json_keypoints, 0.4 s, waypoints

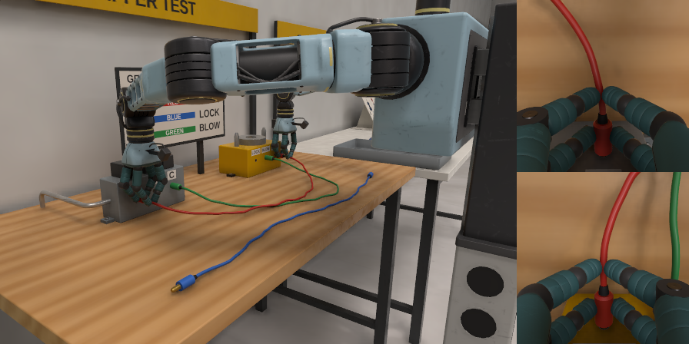R 578 -334 61, 0 0 -100, -2 100 0, 1, tips 19 -8 132, 19 9 131, -19 13 130, -19 -12 130. L 576 287 62, 0 0 -100, 3 100 0, 1, tips 19 7 132, 19 -10 132, -19 -12 130, -19 13 130. Base. Camera -141 835 342, 56 -79 -25, -81 -58 0
{"right": {"points": [578.6, -334.5, 181.4, 578.4, -344.7, 61.4, 578.1, -324.0, 61.4], "thumb": [19.2, -8.2, 131.8], "index": [18.6, 8.7, 131.3], "middle": [-18.6, 13.4, 130.3], "ring": [-18.6, -11.9, 130.2]}, "left": {"points": [575.9, 287.6, 181.5, 576.0, 297.4, 61.5, 575.4, 276.9, 61.6], "thumb": [19.4, 6.8, 132.1], "index": [18.6, -9.9, 131.5], "middle": [-18.6, -12.4, 130.3], "ring": [-18.6, 12.8, 130.0]}, "base": [0.0, 0.0, 0.000]}

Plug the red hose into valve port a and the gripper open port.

{"right": {"points": [590.9, -334.5, 181.4, 591.9, -344.8, 61.4, 591.8, -324.3, 61.4], "thumb": [19.0, 24.4, 109.1], "index": [18.6, -33.9, 94.5], "middle": [-18.6, -27.8, 99.3], "ring": [-18.6, 29.3, 98.4]}, "left": {"points": [589.5, 287.5, 181.2, 590.3, 297.1, 61.2, 589.7, 277.1, 61.2], "thumb": [19.0, -25.5, 108.7], "index": [18.6, 33.9, 94.2], "middle": [-18.6, 28.5, 98.6], "ring": [-18.6, -27.9, 99.3]}, "base": [-0.1, 0.0, 0.000]}
